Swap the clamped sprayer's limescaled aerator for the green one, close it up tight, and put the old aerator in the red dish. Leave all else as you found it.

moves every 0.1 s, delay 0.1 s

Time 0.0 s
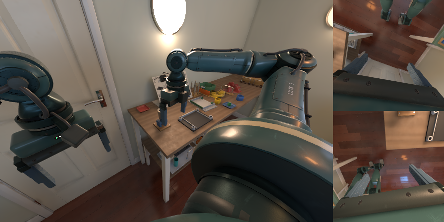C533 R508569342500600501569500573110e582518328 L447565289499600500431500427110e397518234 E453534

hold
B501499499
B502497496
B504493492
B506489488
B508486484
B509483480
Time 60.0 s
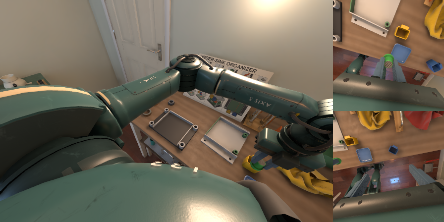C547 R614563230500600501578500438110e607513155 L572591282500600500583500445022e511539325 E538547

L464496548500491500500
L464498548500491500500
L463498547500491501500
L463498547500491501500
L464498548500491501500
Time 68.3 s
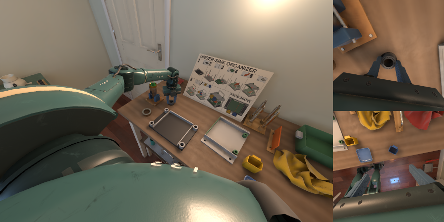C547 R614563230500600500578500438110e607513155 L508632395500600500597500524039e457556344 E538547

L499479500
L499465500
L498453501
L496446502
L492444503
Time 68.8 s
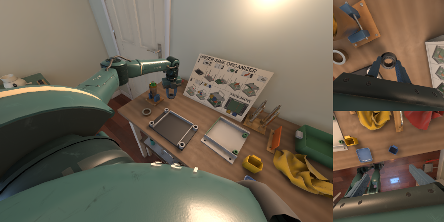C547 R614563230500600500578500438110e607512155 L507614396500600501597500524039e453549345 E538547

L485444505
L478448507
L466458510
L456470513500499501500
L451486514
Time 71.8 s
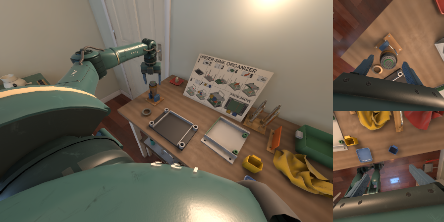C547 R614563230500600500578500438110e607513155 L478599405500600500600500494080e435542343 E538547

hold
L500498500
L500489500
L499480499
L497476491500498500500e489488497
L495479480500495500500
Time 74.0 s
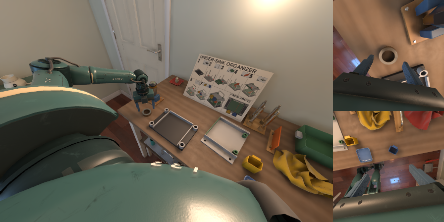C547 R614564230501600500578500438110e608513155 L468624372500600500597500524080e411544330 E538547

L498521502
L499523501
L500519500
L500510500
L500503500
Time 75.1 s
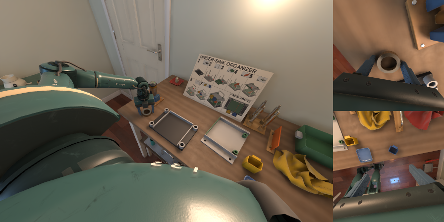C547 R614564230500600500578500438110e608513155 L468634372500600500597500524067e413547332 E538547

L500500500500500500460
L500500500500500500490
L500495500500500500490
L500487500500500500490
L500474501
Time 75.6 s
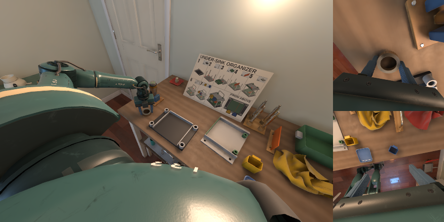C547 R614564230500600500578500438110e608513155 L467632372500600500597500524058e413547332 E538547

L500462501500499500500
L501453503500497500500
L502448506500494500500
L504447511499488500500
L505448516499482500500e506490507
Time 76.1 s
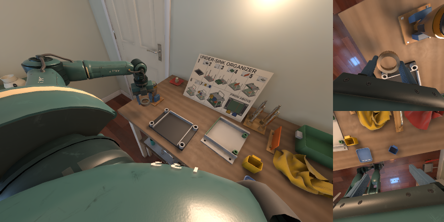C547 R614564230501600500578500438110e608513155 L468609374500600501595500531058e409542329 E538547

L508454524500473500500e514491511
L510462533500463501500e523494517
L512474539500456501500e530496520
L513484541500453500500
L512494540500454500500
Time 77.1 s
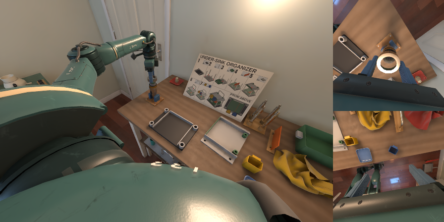C547 R614563230501600500578500438110e607513155 L478592404500600500503500600058e434539343 E538547

hold
hold
hold
L500507499
L500513499
L500514500
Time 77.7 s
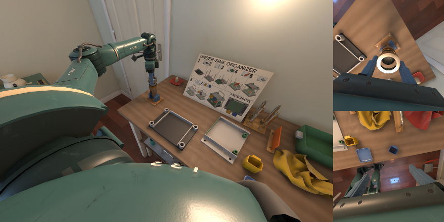C547 R614563230501600500578500438110e607513155 L478594405500600500502500600058e435540343 E538547

L500513500
L500511500
L500508500
L500506500
L500504500500504500500
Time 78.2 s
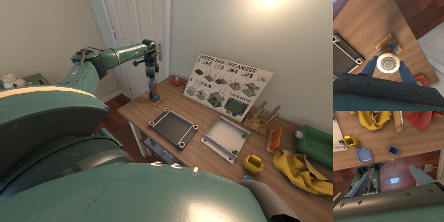C547 R614563230500600500578500438110e607513155 L478601405500600500502500600058e435542343 E538547

L500503500500523500500
L500503500500543500500
L500503500500554500500
L500503500500556500500
L500503500500556500500
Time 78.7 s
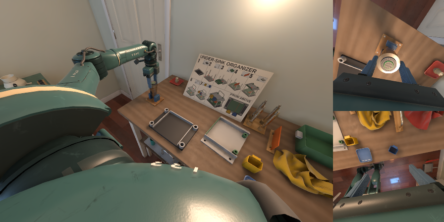C547 R614563230501600500578500438110e608513156 L478601405500600500552500585058e435543343 E538547

L500503500500556500500e499498499
L500503500500557500500
L500503500500557500500
L500503500500556500500
L500503500500556500500
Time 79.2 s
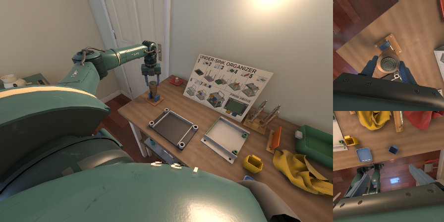C547 R614564230501600501578500438110e608513156 L478602405500600500600500498058e436542343 E538547

L500503500501556500500
L500503500501556500500
L500503500500557500500
L500503500500557501500
L500503500500556500500
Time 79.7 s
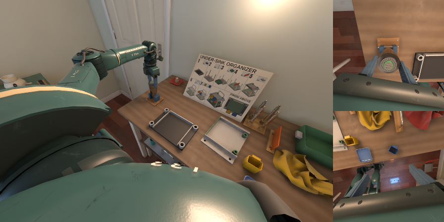C547 R614564230500600500578500438110e608513156 L478602405500600500549500413058e435543343 E538547

L500503500500556500500
L500503500501556500500e499498500
L500503500501557500500
L500503500501557500500
L500503500501556500500
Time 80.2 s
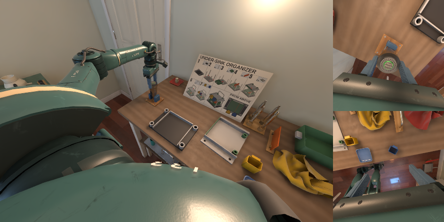C547 R614564230501600500578500438110e608513155 L478602405500600500450500413058e436543343 E538547

L500503500501556500500
L500503500501556500500
L500503500500557500500
L500503500500553500500
L500502500500533500500
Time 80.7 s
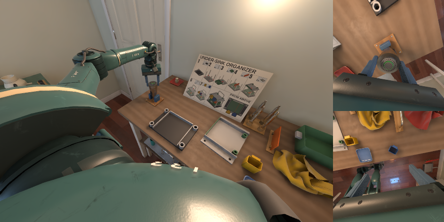C547 R614564230500600500578500438110e608513156 L478602405500600500400500499058e436543343 E538547

L500502500500512500500
hold
L500502500500501500500
hold
hold
L500503500500500500511
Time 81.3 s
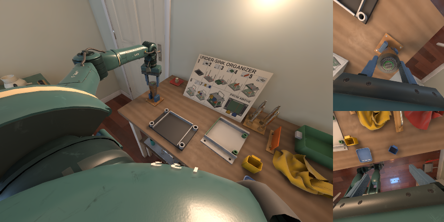C547 R614564230500600500578500438110e608513156 L478602405500600500404500528058e435543343 E538547

hold
L500501500
hold
L500499500500496500500
L500500500500477500500
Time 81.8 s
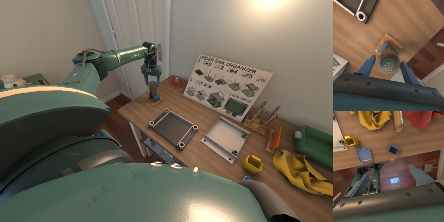C547 R614564230500600500578500438110e608513155 L478603405500600500404500528069e435543343 E538547

L500500500500457500500
L500500500500447500500e500498500
L500500500500444500500
L500500500500444499500
L500500500500445499500
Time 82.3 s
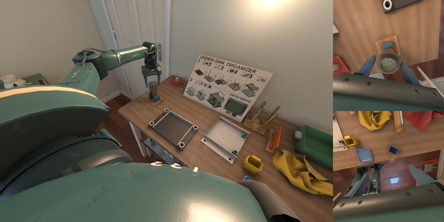C547 R614564230500600500578500438110e608513155 L478603405499600500411500455069e436543343 E538547

L500499500500445500500
L500499500500444500500
L500500500500444500500
L499500500499444500500e500496500
L500500500499445500500
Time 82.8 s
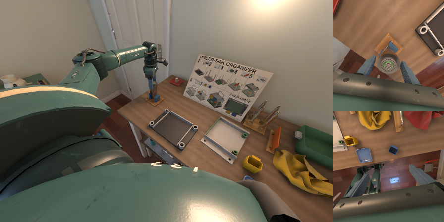C547 R614564230500600500578500438110e608513155 L478603405500600500493500400069e435543343 E538547

L500499500500445500500
L501499500500445500500
L500500500500444500500
L500500500500444500500
L500500500500445500500
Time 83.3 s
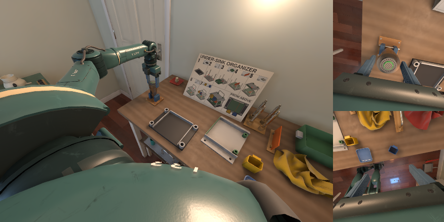C547 R614563230501600500578500438110e607512155 L478601405500600500582500443069e436542343 E538547

L500500500500445500500
L500500500500444500500
L500500500500444500500
L499500500500445500500
L499500500500445500500
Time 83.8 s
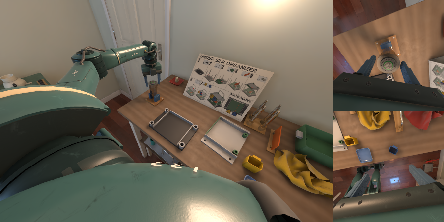C547 R614563230501600500578500438110e607512155 L478601405500600500591500542069e435542343 E538547

L500500500500444500500
L501500500499444500500
L501500500499448500500e501498499
L500500500500468500500
L500500500500489500500
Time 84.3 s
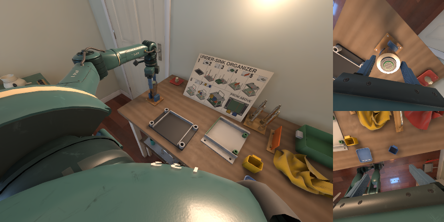C547 R614563230500600500578500438110e607513155 L478602405500600500512500599069e435543343 E538547

L499500500500498500500
hold
hold
L500500500500500500460
L500500500500500500460
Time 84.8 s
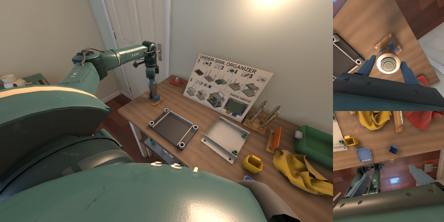C547 R614564230500600500578500438110e608513155 L478602405500600500501500600068e435543343 E538547

L500500500500500500460
L500500500500501500490
L500500500500504500490
L500500500500523500490
L500500500500544500500
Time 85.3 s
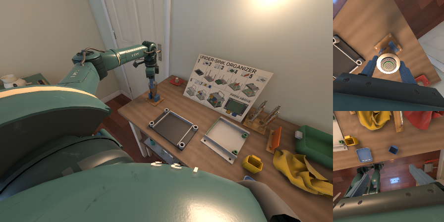C547 R614564230500600500578500438110e608513155 L478602405500600500508500600058e435543343 E538547

L500500500500554500500
L500500500500555500500
L500500500501555500500
L500500500501556500500
L500500499500556500500
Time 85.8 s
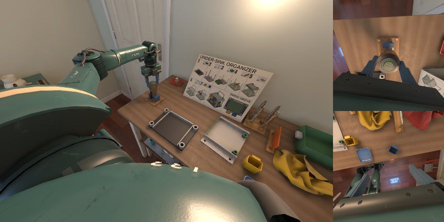C547 R614564230500600500578500438110e608513155 L478602405500600500588500548058e435543343 E538547

L500500499500555500500
L500500499500555500500
L500500499500556500500e499496500
L500500499500556500500
L500500499500556500500
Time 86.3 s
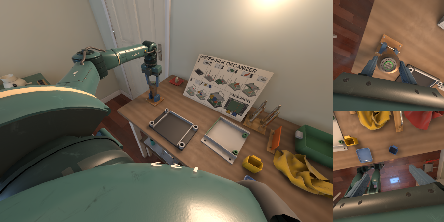C547 R614563230500600500578500438110e608512155 L478601405500600500586500448058e436542343 E538547

L500500499500556500500
L500500500500556500500
L500500500500555500500
L500500500500555500500
L500500500500556500500
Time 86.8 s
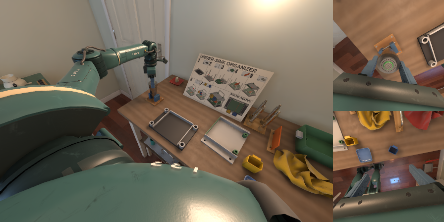C547 R614563230501600500578500438110e607512155 L478601405500600500499500400058e436542343 E538547

L500500500500556500500
L500500500500555500500
L500500500500555500500
L500500500500556500500
L500500500500556500500
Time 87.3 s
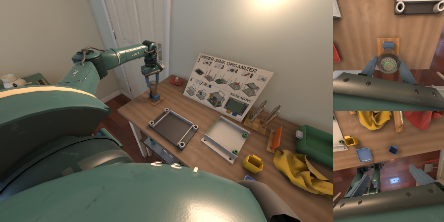C547 R614563230501600500578500438110e607512155 L478601405500600500414500450058e436542343 E538547

L500500500500556500500e499497499
L500500500500552500500
L500500500500532500500
L500500500500512500500
hold
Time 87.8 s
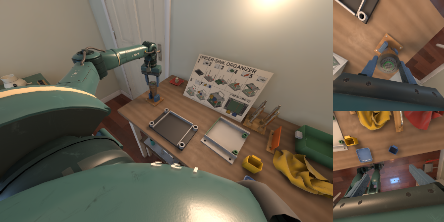C547 R614564230500600500578500438110e608513155 L478602405500600500404500528058e435542343 E538547

hold
L500500500500500500511
hold
hold
hold
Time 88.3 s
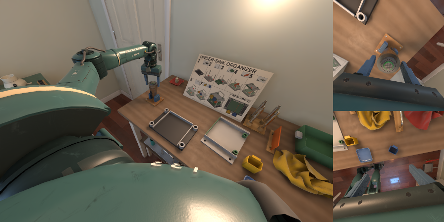C547 R614564230500600500578500438110e608513155 L478602405500600500404500529069e435542343 E538547

L500500500500496500500
L500500500500477500500
L500500500500456500500
L500500500500446500500
L500500500500445500500
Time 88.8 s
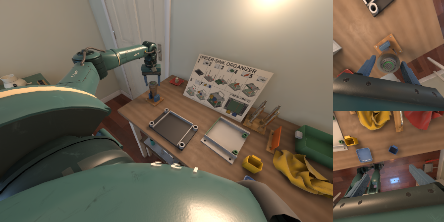C547 R614564230500600500578500438110e608513155 L478602405500600500401500485069e435543343 E538547

L500500500500445500500
L500500500500444500500
L500500500500444500500
L500500500500444500500e499498499
L500500500500445500500
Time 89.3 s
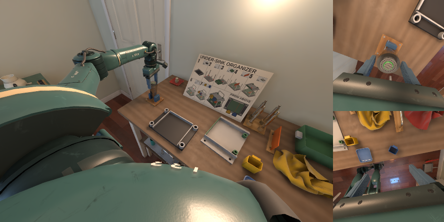C547 R614564230501600500578500438110e608513155 L478602405499600500463500407069e436543343 E538547

L500500500500445500500
L500500500500444500500
L500500500500444500500
L500500500500445500500
L500500500500445500500
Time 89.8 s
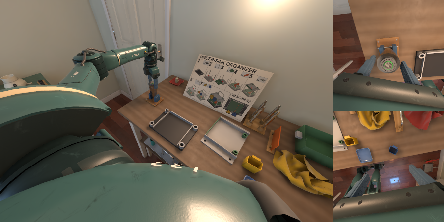C547 R614564230500600500578500438110e608513155 L478602405500600500561500421069e436543343 E538547

L500500500500444500500e499496500
L500500500500444500500
L500499500500445500500
L500500500500445500500
L500500500500444500500
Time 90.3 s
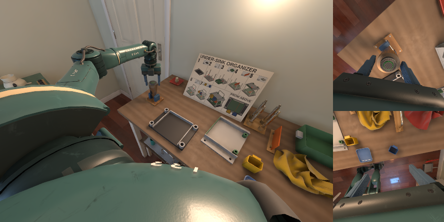C547 R614563230500600500578500438110e607512155 L478601405500600500599500512069e435542343 E538547

L500500500500444500500
L500500500500445500500
L500500500500445500500
L500500500500444500500
L500500500500448500500
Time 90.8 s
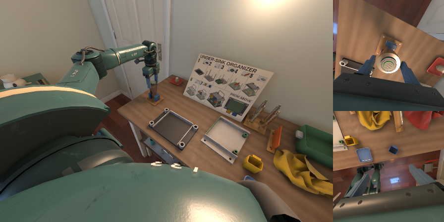C547 R614563230501600500578500438110e607512155 L478601405500600500540500592069e435542343 E538547

L500500500500468500500
L500500500500488500500
hold
hold
L500500500500501500460
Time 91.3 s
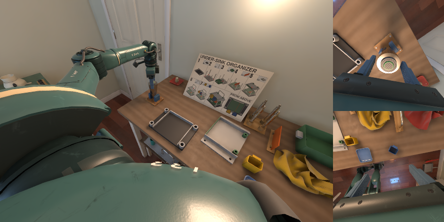C547 R614563230500600500578500438110e607512155 L478601405500600500501500600069e435542343 E538547

L500500500500501500460
L500500500500500500460
L500500500499500500460
L500500500499504500490
L500500500500523500490
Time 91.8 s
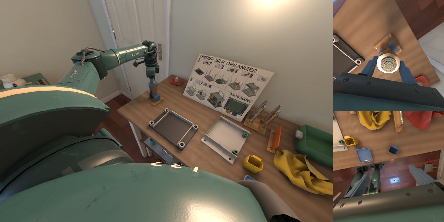C547 R614563230500600500578500438110e607512155 L478602405500600500503500600058e435542343 E538547

L500500500500544500490
L500500500500553500500
L500500500500555500500
L500500500500556500500e500496500
L500500500500556500500
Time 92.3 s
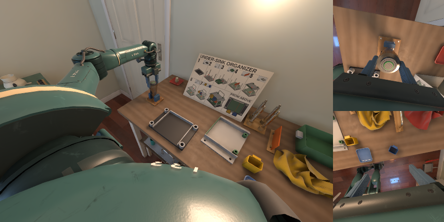C547 R614563230501600500578500438110e607512155 L478602405500600500576500565058e435543343 E538547

L500500500500556500500
L500500500500555500500
L500500500500555500500
L500500500501556500500
L500500500501556500500
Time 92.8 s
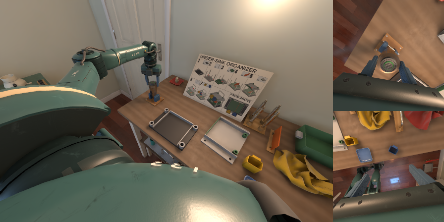C547 R614563230500600500578500438110e607513155 L478602405500600500594500467058e435542343 E538547

L500500500500556500500
L500500500500556500500
L500500500501555500500
L500500500501555500500
L500500500501556500500
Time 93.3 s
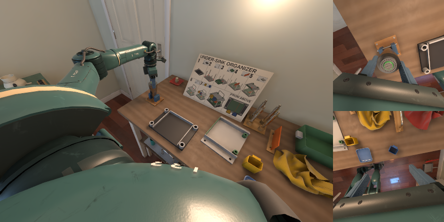C547 R614563230500600500578500438110e607513155 L478602405500600500520500402058e435543343 E538547

L500500500501556500500
L500500500501556500500e499496500
L500500500501556500500
L500500500501555500500
L500500500501555500500
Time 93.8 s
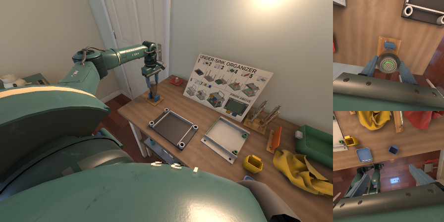C547 R614564230501600500578500438110e607513155 L478602405500600499425499433058e436542343 E538547

L500500500501556499500
L500500500501556499500
L500500500501552499500
L500500500500532499500
L500500500500512499500
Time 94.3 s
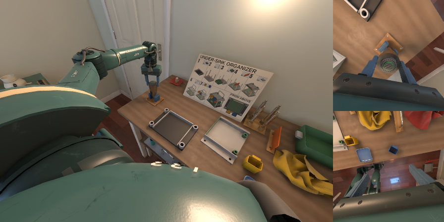C547 R614564230500600500578500438110e608513155 L478602405500600500403499524058e435542343 E538547

hold
hold
L500500500500499499511
hold
hold
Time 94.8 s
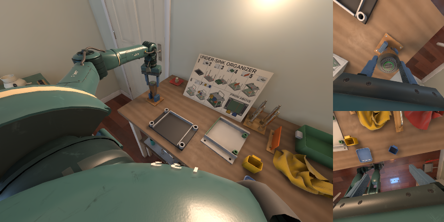C547 R614564230500600500578500438110e607513155 L478602405500600500404500528064e435542343 E538547

hold
L500500500500497500500
L500500500500477500500
L500500500500456500500
L500500500500447500500
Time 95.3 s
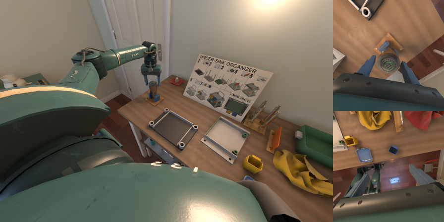C547 R614564230500600500578500438110e608513155 L478602405500600500400500505069e435543343 E538547

L500500500500445500500
L500500500499444500500
L500500500499444500500e501496500
L500500500500445500500
L501499500501445500500
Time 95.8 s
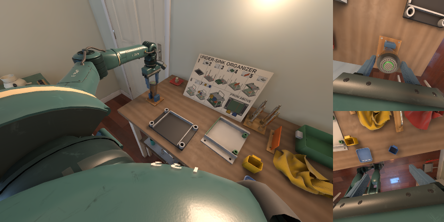C547 R614563230500600500578500438110e607512155 L478602405500600500444499417069e436542343 E538547

L500500500500445500500
L500500500500444499500
L500500500500444500500
L500500500500445500500
L500500500500445500500
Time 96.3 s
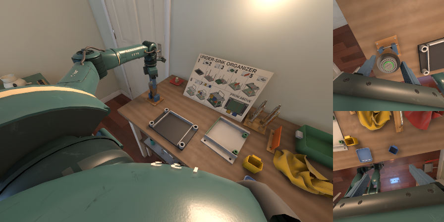C547 R614563230501600500578500438110e608513155 L478602405500600500543500410069e435542343 E538547

L500500500500445500500
L500500500500444500500
L500500500500444500500
L500500500500445500500
L500500500500445500500
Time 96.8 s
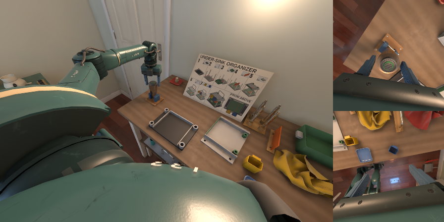C547 R614563230501600500578500438110e607512155 L478602405500600500600500491069e435543343 E538547

L500500500500445500500e500497500
L500500500500444500500
L500500500500444499500
L500501499500448499500
L500500500500468500500
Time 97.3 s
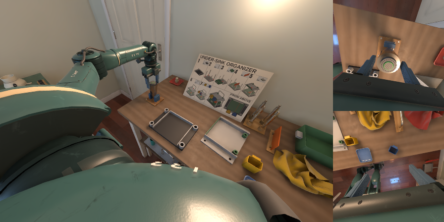C547 R614564230500600500578500438110e607513155 L478602405500600500559500581069e435542343 E538547

L500499500500489500500
L500499500500498500500
L500500500
hold
L500500500500501500460
L500500500500500500460
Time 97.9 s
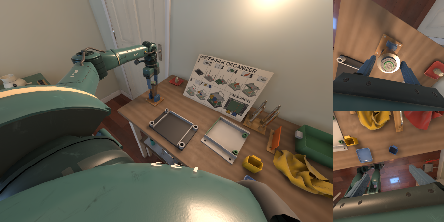C547 R614564230500600500578500438110e608513155 L478602405500600500542500591069e435543343 E538547

L500500500500500500460
L500500500499500500490
L500500500499504500490
L500500500500523500490
L500500500500544500500
